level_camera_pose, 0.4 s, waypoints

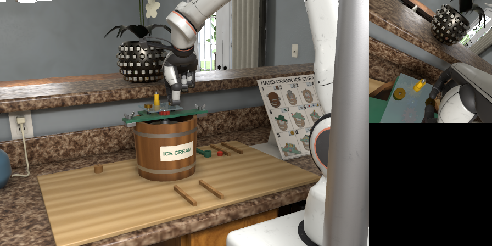R -42 217 1134, -2 100 4, -16 -4 99, 6, tips 24 47 154, 26 85 156, 9 63 90, -14 58 81, -31 58 73. Base. Camera 430, -1 24 97, 100 3 0
R489554533498600504484496599006t500500500i500500500m500500500r500500500l500500500 B500500500

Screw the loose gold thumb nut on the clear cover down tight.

R490555533501600504514496599000t503517493i503484491m500501498r500502499l500501499
